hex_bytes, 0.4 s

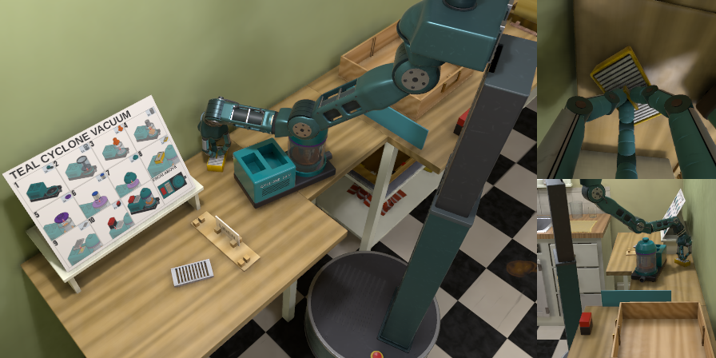R -179 1200 1174, 0 100 0, 39 0 -92, 6, tips 0 -9 153, 12 7 153, -9 5 153. Base. Camera 2096, 0 75 66, 100 0 0

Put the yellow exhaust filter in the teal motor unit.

7FD80575A8018017D5FFF80087F79E7127767788E7771769800800800
